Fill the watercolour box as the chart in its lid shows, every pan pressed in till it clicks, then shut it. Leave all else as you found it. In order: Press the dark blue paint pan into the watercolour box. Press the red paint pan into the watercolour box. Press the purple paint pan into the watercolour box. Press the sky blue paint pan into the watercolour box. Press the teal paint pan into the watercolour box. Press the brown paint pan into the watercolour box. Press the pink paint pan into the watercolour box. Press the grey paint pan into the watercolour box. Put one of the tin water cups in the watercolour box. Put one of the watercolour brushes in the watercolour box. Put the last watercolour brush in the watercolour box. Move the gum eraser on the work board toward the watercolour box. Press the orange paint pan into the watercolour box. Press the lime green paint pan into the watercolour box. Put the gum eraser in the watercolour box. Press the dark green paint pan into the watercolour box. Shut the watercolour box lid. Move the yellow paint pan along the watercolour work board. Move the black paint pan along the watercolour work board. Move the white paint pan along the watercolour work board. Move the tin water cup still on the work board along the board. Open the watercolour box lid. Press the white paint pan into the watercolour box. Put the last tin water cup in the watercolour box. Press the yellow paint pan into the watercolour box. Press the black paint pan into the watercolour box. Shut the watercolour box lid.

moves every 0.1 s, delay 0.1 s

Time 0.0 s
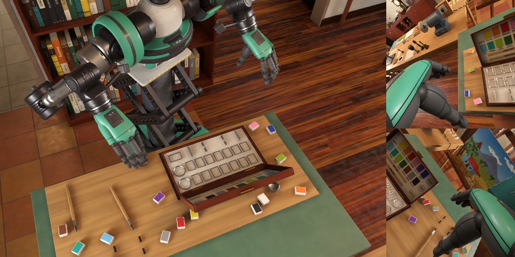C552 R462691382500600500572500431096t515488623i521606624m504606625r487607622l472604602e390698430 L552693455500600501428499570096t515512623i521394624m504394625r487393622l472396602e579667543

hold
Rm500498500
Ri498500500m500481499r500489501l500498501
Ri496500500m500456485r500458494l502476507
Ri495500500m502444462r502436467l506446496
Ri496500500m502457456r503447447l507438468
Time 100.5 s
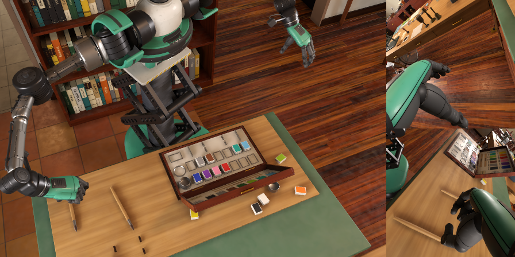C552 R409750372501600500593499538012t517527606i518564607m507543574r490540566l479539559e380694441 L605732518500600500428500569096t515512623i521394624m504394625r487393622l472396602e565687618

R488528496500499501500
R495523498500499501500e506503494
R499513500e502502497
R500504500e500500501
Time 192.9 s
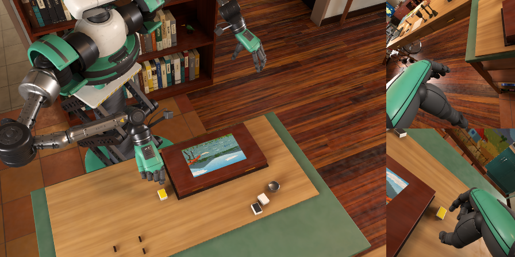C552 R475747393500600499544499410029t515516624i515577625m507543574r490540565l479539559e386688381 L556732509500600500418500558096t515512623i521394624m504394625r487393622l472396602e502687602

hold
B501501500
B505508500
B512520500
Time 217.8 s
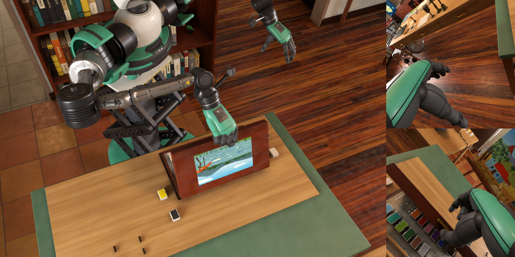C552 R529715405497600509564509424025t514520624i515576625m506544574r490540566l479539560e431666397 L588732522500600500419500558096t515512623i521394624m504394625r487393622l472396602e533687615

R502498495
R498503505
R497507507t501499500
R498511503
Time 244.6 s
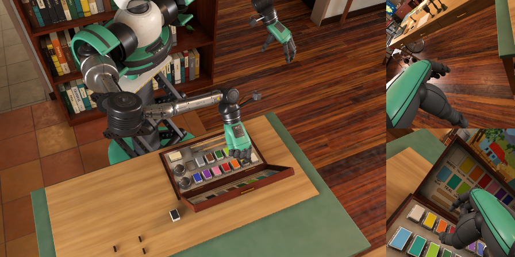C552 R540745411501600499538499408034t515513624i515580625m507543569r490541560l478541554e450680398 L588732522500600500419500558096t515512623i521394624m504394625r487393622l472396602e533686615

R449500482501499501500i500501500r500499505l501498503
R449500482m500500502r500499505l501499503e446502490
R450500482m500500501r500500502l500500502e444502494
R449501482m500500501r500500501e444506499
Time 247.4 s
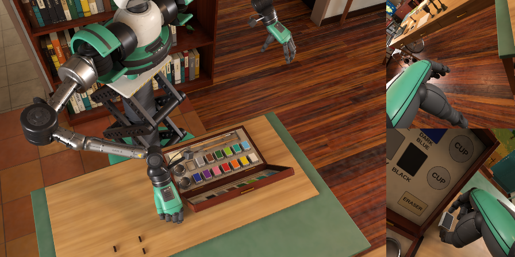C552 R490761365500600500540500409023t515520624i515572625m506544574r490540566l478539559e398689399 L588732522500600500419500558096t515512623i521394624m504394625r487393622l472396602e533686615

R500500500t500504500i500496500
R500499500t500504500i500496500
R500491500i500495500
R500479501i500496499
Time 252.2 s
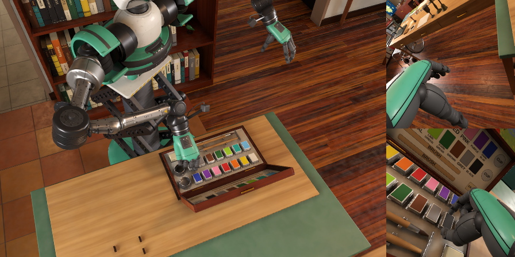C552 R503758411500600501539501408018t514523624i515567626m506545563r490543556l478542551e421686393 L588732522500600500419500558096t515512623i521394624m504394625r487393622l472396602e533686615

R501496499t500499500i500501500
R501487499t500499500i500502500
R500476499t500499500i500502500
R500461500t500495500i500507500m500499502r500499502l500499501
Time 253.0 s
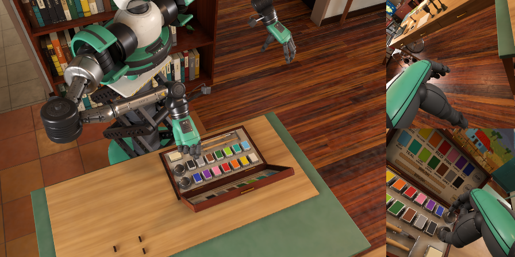C552 R504731410500600501540501408026t515518624i515575626m506544569r490540561l478540556e416678395 L588732522500600500419500558096t515512623i521394624m504394625r487393622l472396602e533686615

R514450485500498501500m500500505r500500503l500500502e506485502
R526466474500495501500r500500502l500500502e512489501
R536481465500492500500r500500502e515493500
R539494459500491500500m500500501r500500502l500500502e519496500
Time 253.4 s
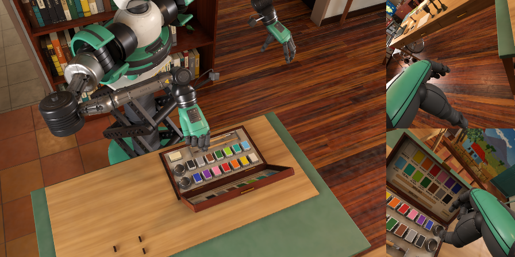C552 R514715400499600501546502411026t515518624i515576626m506544574r490540565l478540557e421673395 L588732522500600500418500558096t515512623i521394624m504394625r487393622l472396602e533686615

R540500458500491500500
R541501458499492499500
R541502458499492499500l501499501
R540503458499491499500
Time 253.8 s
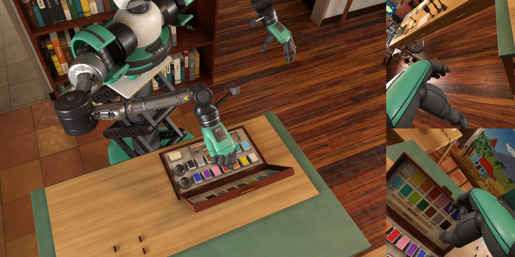C552 R531715383498600502557502418026t515518624i515576626m506544574r490540566l478540559e432673395 L588732522500600500419500558096t515512623i521394624m504394625r487393622l472396602e533686615

R538504460499490499500e531501504
R529508469499493499500
R519510480
R509509490
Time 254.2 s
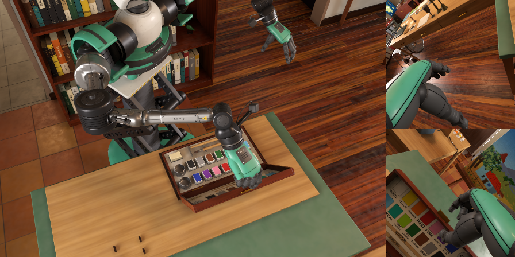C552 R543717370498600502565502424026t515518624i515576626m506544574r490540566l479539560e442674397 L588732522500600500418500558096t515512623i521394624m504394625r487393622l472396602e533686615

hold
hold
hold
R500500500
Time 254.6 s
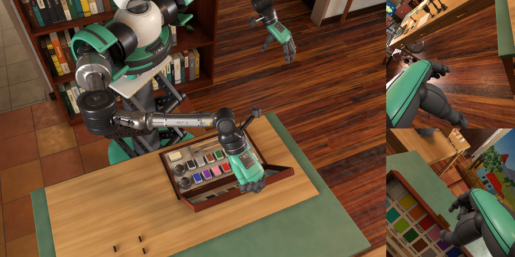C552 R544718369499600501565501424026t515518624i515576626m506544574r490540566l479539560e443674397 L588732522500600500419500558096t515512623i521394624m504394625r487393622l472396602e533686615

R500501500
R500509500499500499500
R500517500
R500522500
R500522501
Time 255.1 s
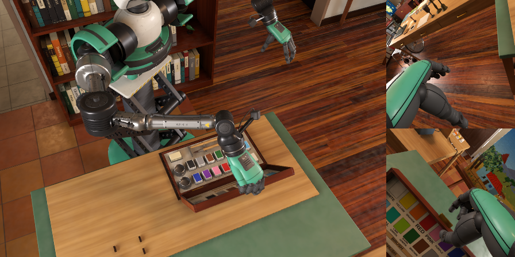C552 R544723369500600500565500424026t515518624i515576626m506544574r490540566l479539560e443677397 L588732522500600500419500558096t515512623i521394624m504394625r487393622l472396602e533686615

R499518503
R497512505
R496506509
R495501511
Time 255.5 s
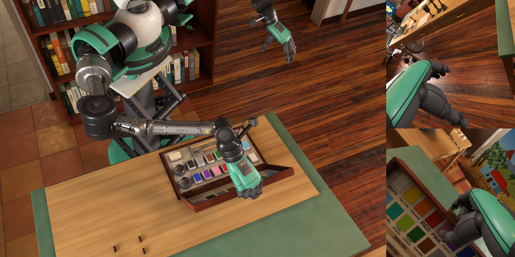C552 R543729371500600500565500424026t515518624i515576626m506544574r490540566l479539560e441679396 L588732522500600500419500558096t515512623i521394624m504394625r487393622l472396602e533686615

R494493513
R493486516502500501500
R490479524504500501500e492488500
R487475532505500502500i500497500
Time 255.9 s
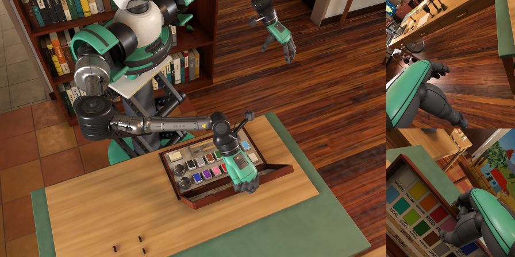C552 R541726377499600502564502424027t515518624i515578626m506544574r490540566l479539560e438676396 L588732522500600500419500558096t515512623i521394624m504394625r487393622l472396602e533686615

R483476540505499503500
R482480544505499503500
R481487546504500502500i500497499
R481494547i500497499e489494500
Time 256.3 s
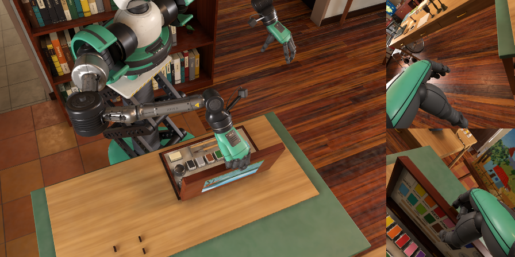C552 R534717394497600508565508424027t515518624i515577626m506544574r490540566l479539560e434673396 L588732522500600500419500558096t515512623i521394624m504394625r487393622l472396602e533686615

R481501547498500499500e491495500
R481508546494500498500e495498500
R482514543490500496500e499499500
R483521540487500495500e508501501
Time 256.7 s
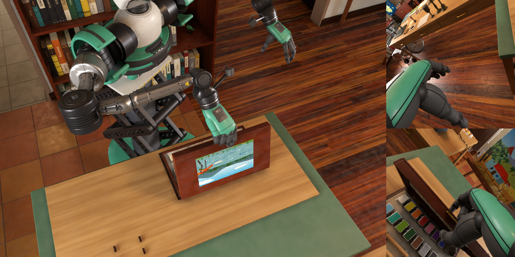C552 R525719413499600502565502424026t515518624i515574625m506544574r490540566l479539560e431672396 L588732522500600500419500558096t515512623i521394624m504394625r487393622l472396602e533686615

R485528538485500494500i500501501e517501502
R486534537484500494500
R487540534483500493500
R489542530482500493500
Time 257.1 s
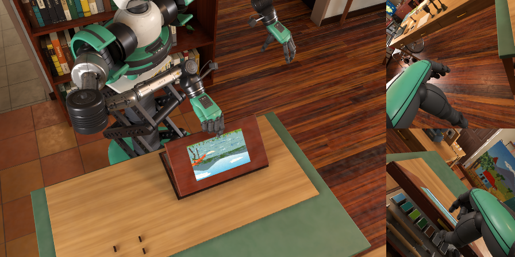C552 R519731428508598480564479426027t515518625i515576626m506544574r490540566l479539560e442674397 L587732522500600500419500558096t515512623i521394624m504394625r487393622l472396602e533686615

R490543524483500493500e552519515
R492541519485500494500e550521519
R495534513488500495500
R497525508491500496500
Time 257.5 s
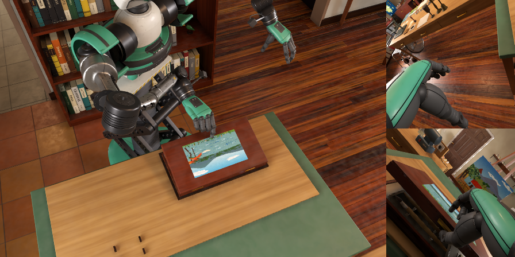C552 R516748436517589458560456433027t515517625i515576626m506544574r490540566l479539560e462682404 L588732522500600500418500558096t515512623i521394624m504394625r487393622l472396602e533686615

R498515504494500498500
R499507502496500499500
R500503500
R500503500
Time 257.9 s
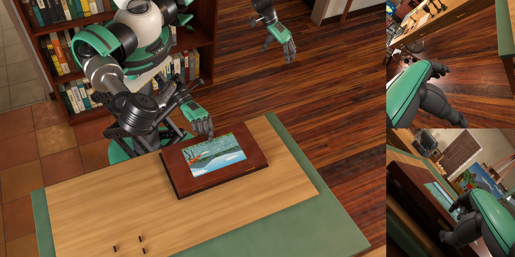C552 R515754438521584451559449437027t515517625i515576626m506544574r490540566l479539560e466687406 L588732522500600500419500558096t515512623i521394624m504394625r487393622l472396602e533686615

R500503500500500500500t499502500e504497503
R500502501499500499500t499502499e508492505
R500501501498500499500e511490509
R500501501497500499500e512490510
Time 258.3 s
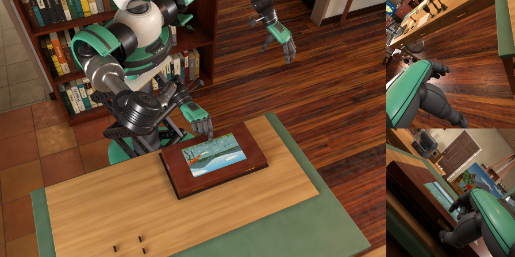C552 R515755438521584450558448438027t515518624i515576626m506544574r490540566l479539560e469684409 L588732522500600500419500558096t515512623i521394624m504394625r487393622l472396602e533686615

R499501500e511490511
R499502501498500499500t500502500e511490510
R499502502497500499500e515488515
R499501502496500499500e518486520
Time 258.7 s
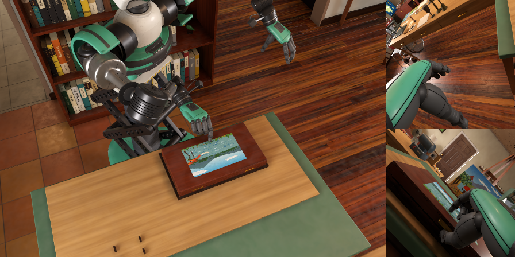C552 R515756438523582447557445440026t515518624i515576626m506544574r490540566l479539560e475680414 L588732522500600500419500558096t515512623i521394624m504394625r487393622l472396602e533686615

R499500503496500499500e517487520
R499500504e514489519
R498500506500500500500t500500501e509492512
R496499508502500501500t500499501e504497506
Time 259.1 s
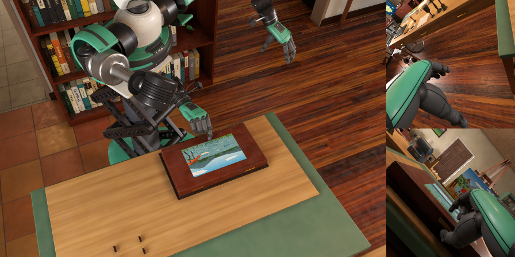C552 R515756439524579443557441442025t515519624i515576626m506544574r490540566l479539560e481675421 L588732522500600500419500558096t515512623i521394624m504394625r487393622l472396602e533686615

R495496510504500502500
R495493510505500502500
R497495507
hold
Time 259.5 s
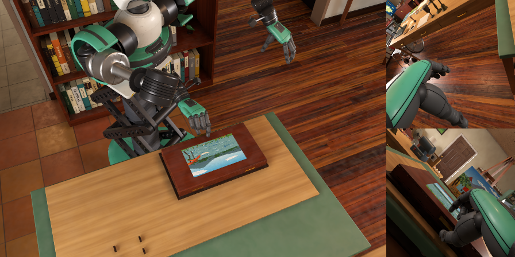C552 R513755443522582448558446439026t515518625i515576626m506544574r490540566l479539560e480674420 L588732522500600500419500558096t515512623i521394624m504394625r487393622l472396602e533686615

hold
hold
R500491500t500501500i500498500
R500480500501500500500
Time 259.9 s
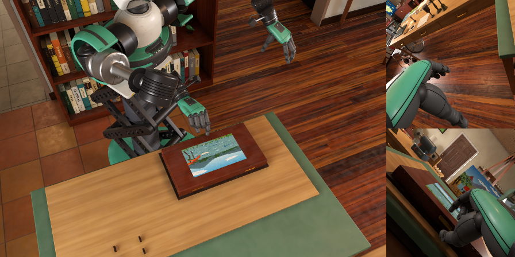C552 R513753444522582448558446439026t515518625i515575626m506544574r490540566l479539560e479674420 L588732522500600500419500558096t515512623i521394624m504394625r487393622l472396602e533686615

R500465497502500501500e481471490 Le500500501
R502457490503499502500e469459488
R507464474505498503500e452458478
R511478459508496504500e437468471
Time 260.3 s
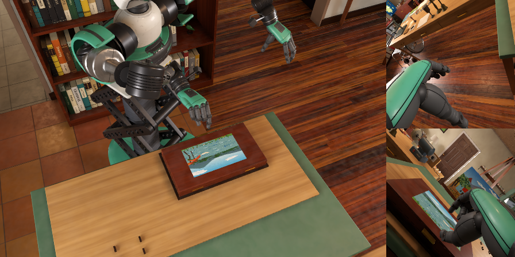C552 R514739439521585452560450438025t515519625i515574626m506544574r490540566l479539560e467659414 L588732522500600500419500558096t515512623i521394624m504394625r487393622l472396602e533686615

R513490449509495505500e430490465
R512495447509495505500e429515463
R507498445510496505500e426533465
R499498445511495505500e421540473
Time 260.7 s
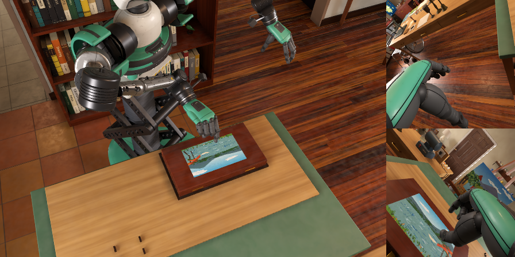C552 R519736418517592466568464436025t515519625i515574626m506544574r490540566l479539560e437662399 L588732522500600500419500558096t515512623i521394624m504394625r487393622l472396602e533686615

R485497448512494506500e418542485
R471496454513494507500e420543497
R460494463513494508500e425539508
R454494472512494508500
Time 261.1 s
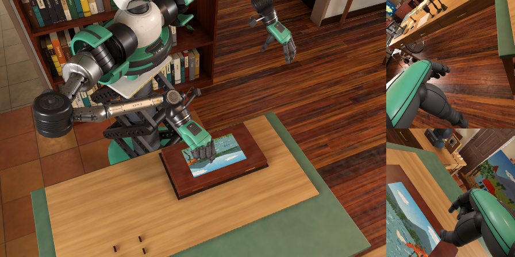C552 R509734400509598484576483437025t515519625i515574626m506544574r490540566l479539560e404679397 L588732522500600500419500558096t515512623i521394624m504394625r487393622l472396602e533686615

R451494481511495507500
R452494486510495506500
R461496490507496505500
R473497493505497504500
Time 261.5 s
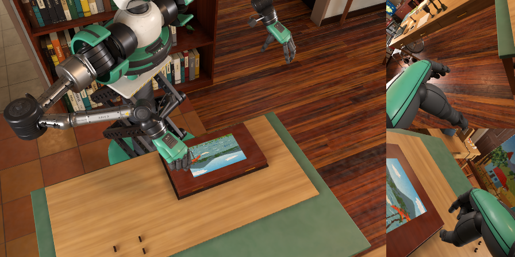C552 R490732394502600498581497441025t515519625i515574626m506544574r490540566l479539560e383692406 L587732522500600500419500558096t515512623i521394624m504394625r487393622l472396602e533686615

R487499497
hold
R500500500
hold
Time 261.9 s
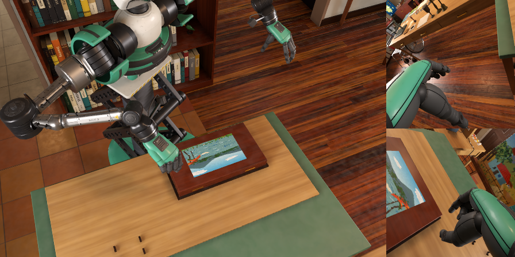C552 R486732393500600500582500442025t515519625i515574626m506544574r490540566l479539560e381694408 L588732522500600500419500558096t515512623i521394624m504394625r487393622l472396602e533686615

hold
hold
hold
hold
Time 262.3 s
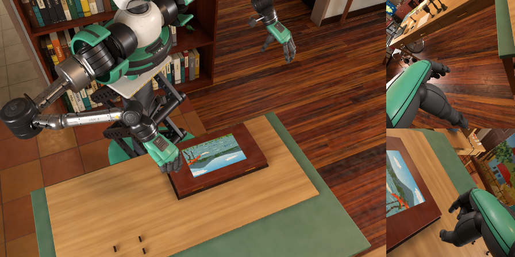C552 R486731393500600500582500442025t515519625i515574626m506544574r490540566l479539560e381694408 L588732522500600500419500558096t515512623i521394624m504394625r487393622l472396602e533686615

hold
hold
hold
hold
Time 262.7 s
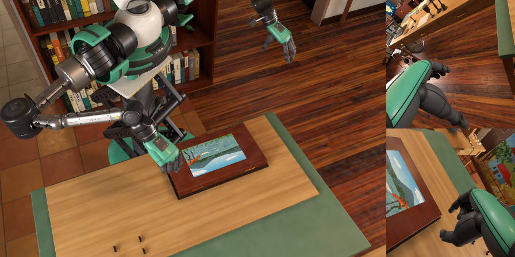C552 R486731393500600500582500442025t515519625i515574626m506544574r490540566l479539560e381694408 L588732522500600500419500558096t515512623i521394624m504394625r487393622l472396602e533686615

done
